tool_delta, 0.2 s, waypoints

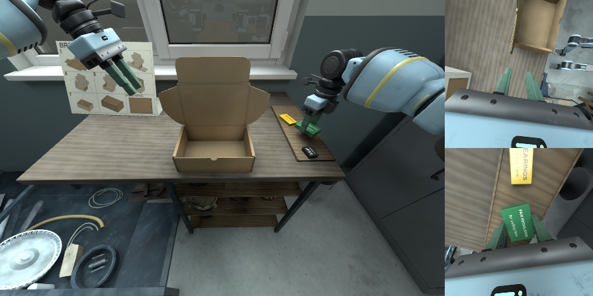R 320 333 449, -1 100 1, 83 1 55, 51. L -241 167 402, 37 93 0, 1 0 -100, 30. Base. Head 0 45. Camera 1149, 0 71 71, 100 0 0

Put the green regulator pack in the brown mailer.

R500488495500500504493
